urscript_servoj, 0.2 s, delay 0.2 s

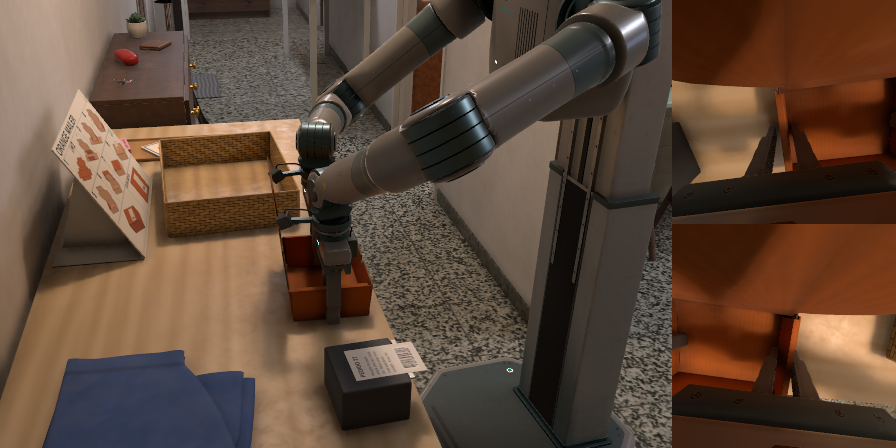R joints 45 21 -69 102 49 -98 77, 511 -57 23, 0 1 -100, -13 -99 -1, 22. L joints 80 29 -119 102 72 -59 74, 537 147 15, 0 0 -100, -10 -99 0, 28. Torso joints 801. Base. Camera 846 1263 788, -24 -86 -45, -96 27 0
servoj([0.7800, 0.3694, -1.2008, 1.7832, 0.8583, -1.7185, 1.3422]) # right
rq_move(212) # right
servoj([1.3984, 0.5060, -2.0724, 1.7716, 1.2650, -1.0381, 1.2891]) # left
rq_move(199) # left
set_torso([0.801])
set_base([0.000, 0.000, 0.0000])

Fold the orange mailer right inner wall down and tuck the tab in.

servoj([0.7821, 0.3760, -1.1992, 1.7906, 0.8623, -1.7281, 1.3439]) # right
rq_move(218) # right
servoj([1.3964, 0.5007, -2.0787, 1.7687, 1.2614, -1.0342, 1.2950]) # left
set_base([0.000, 0.000, 0.0001])
